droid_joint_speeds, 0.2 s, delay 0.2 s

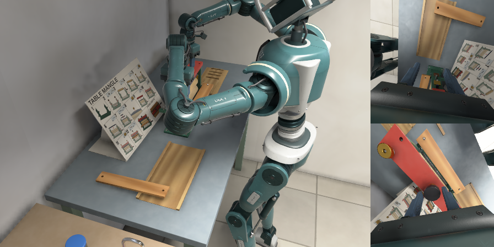R joints 112 6 -106 78 -66 82 167, 472 25 271, 0 1 -100, -98 17 0, 47. L joints 105 72 -82 126 -73 105 -19, 335 290 307, 1 0 -100, 97 26 1, 60. Torso joints 481. Base. Camera -259 1109 952, 45 -66 -61, -83 -56 0

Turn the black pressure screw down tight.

[-0.11, 0.03, 0.15, 0.01, -0.14, 0.10, -1.31, 0.57, 0.00, 0.00, 0.00, 0.00, 0.00, 0.00, 0.00, 0.45, 0.000, 0.000, 0.000, 0.00]
